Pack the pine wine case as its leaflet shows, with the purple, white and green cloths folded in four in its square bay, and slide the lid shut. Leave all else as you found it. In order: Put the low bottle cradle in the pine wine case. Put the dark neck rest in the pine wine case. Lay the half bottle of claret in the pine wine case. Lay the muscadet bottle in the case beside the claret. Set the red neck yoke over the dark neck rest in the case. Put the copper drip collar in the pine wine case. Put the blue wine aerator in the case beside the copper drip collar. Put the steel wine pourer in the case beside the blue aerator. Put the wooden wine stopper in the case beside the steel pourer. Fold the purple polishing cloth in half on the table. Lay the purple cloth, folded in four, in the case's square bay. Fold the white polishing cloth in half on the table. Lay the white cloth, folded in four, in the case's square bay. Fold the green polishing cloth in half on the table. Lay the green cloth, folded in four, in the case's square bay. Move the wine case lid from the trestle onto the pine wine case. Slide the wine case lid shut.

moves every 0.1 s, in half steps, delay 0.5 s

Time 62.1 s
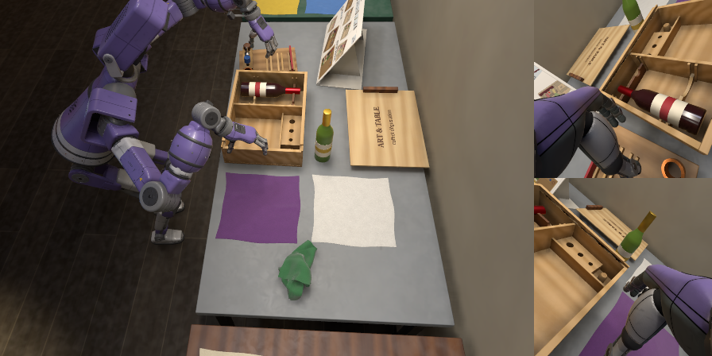C556 R467764456500600500599500510096t515488623i521606624m504606625r487607622e402757406 L478758579487598514415482550063t515492625i521414625m504414625r487414622e402728621

L501498531494472487500t500499500
L499502532494474487500
L498502530493474490500m500501500
L499500527494476492500
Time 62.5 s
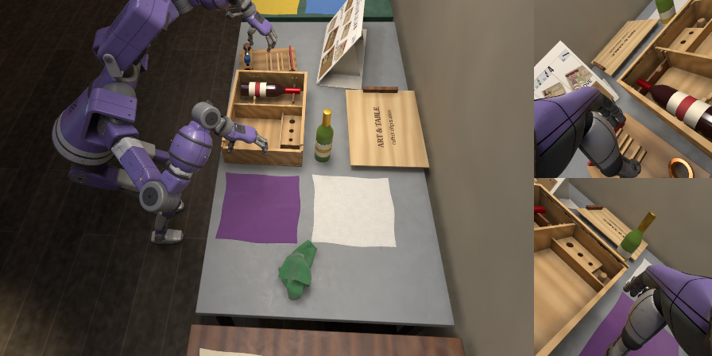C556 R467764456500600500599500510096t515488623i521606624m504606625r487607622e403758406 L479758586493599508406491532062t515492624i521415625m504415625r487414622e396729626

L500500522497480492500
L501500516498486494500
L501500512498490497500
L500500507
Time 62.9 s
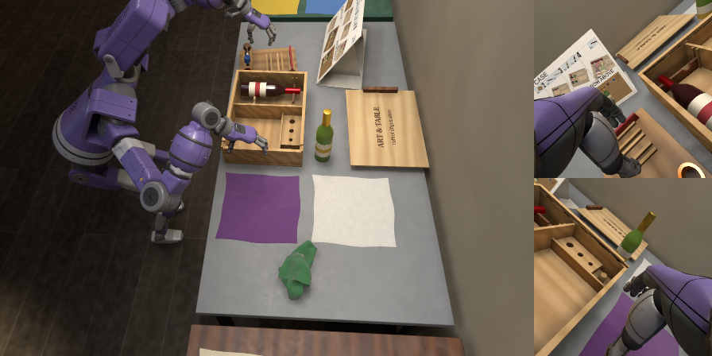C556 R467764456500600500599500510096t515488623i521606624m504606625r487607622e403758406 L479758593501600503401501512061t515491624i521415625m504415625r487414622e390730631

hold
hold
hold
hold
